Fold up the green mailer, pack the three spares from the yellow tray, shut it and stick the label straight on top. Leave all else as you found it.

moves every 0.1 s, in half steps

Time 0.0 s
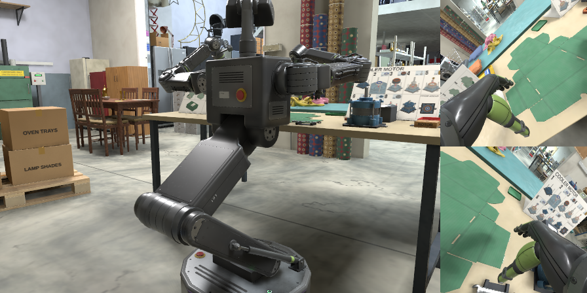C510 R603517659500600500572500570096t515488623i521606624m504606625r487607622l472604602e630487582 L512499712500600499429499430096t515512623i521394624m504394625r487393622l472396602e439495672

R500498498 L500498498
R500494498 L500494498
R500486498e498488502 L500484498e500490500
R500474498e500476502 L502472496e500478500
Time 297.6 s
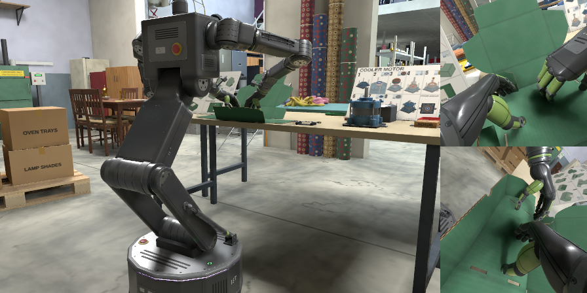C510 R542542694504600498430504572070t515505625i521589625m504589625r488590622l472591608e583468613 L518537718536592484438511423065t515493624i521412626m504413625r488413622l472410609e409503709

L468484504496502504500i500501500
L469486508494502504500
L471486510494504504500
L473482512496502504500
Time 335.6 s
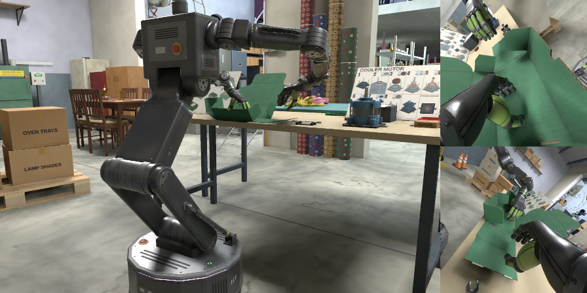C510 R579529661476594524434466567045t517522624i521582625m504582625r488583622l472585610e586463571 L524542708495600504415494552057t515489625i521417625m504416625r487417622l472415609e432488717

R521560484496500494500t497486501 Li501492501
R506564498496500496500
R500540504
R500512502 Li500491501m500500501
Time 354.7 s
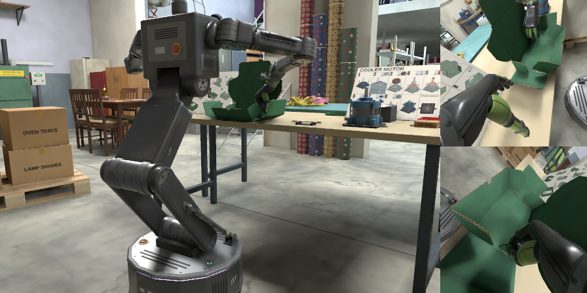C510 R555534688514599496428513569000t516539624i522551624m503551623r488551620l477548608e586467605 L468516747498597477400497494096t515512623i521394624m504394626r487393621l473398604e385472718

L487534493486454497500
L498538480486450495500
L500540476485448493500
L504540470487450493500
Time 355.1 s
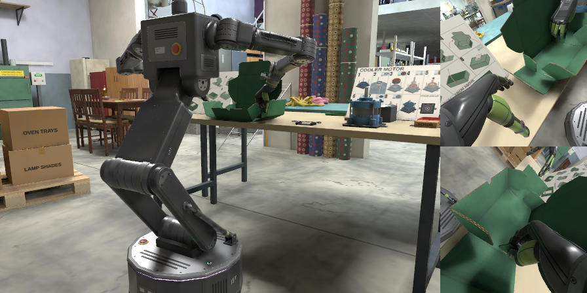C510 R555534688514599496428513569000t516539624i522551624m503551623r488551620l477548608e586467605 L467524742513594469409498458096t515512623i521394624m504394626r487393621l473398604e375473712

L509540465489454491500
L517542459493456488500
L523538454499462488500
L530516452503472488500
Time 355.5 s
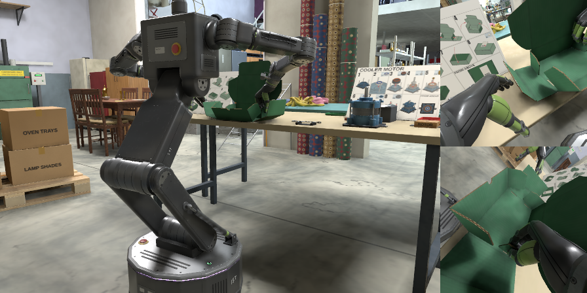C510 R555534688514599496428513569000t516539624i522551624m503551623r488551620l477548608e586467605 L471532733530592473426504432096t515512623i521394624m504394626r487393621l473398604e368474707

L537492455507482489500
L539476461506490496500
L539468463504494500500e517512509
L539466463504496502500
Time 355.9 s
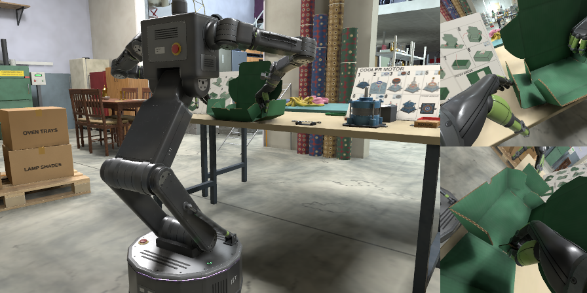C510 R556534689514599496429513569000t516539624i522551624m503550623r488551620l476548608e586467605 L479527724535591479432509427096t515512623i521394624m504394626r487393621l473398604e370477707

L537464463504496502500
L539466463
L539472463504498502500i501501500
L543484461508496505500
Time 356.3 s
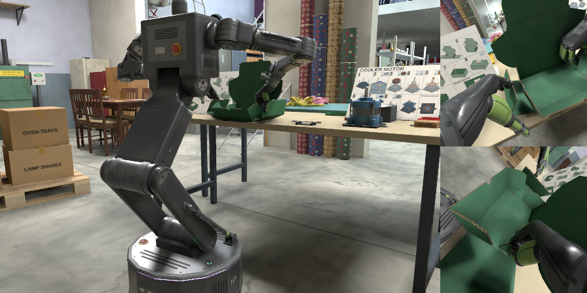C510 R556534689513599495429513569000t515539624i522551624m503550623r488551620l476548608e586467606 L487520716534593484434511426096t515512623i521395624m504394626r487393621l473398604e376482709

L545492456511496507500
L547496454510496505500
L545500456512494505500i500499500
L537504465515492509500e579536506
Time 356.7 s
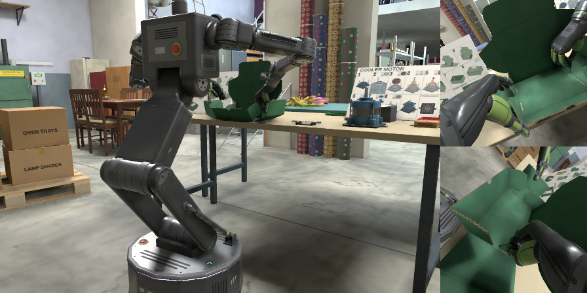C510 R555534688514599496428513569000t516539624i522551624m503551623r488551620l476548608e586467605 L496520707531595493437515424096t515512623i521394624m504394626r487393621l473398604e391492712

L530508474519490513500e575530504
L519514483521486514500e570530499
L507520491523484516500e562528495
L500522502523486516500
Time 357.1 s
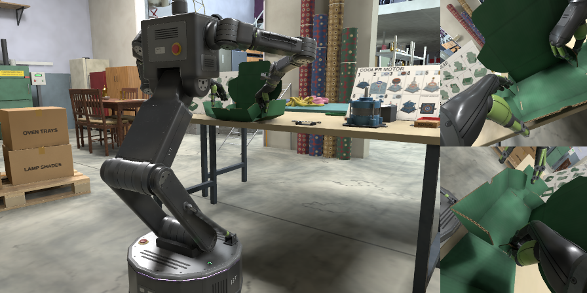C510 R555534688514599496428513569000t516539624i522551624m503551623r488551620l476548608e586467605 L498523704520597512443521420096t515512623i521394624m504394626r487393621l473398604e406498712

L495520508521488514500
L494512506513492509500
hold
hold
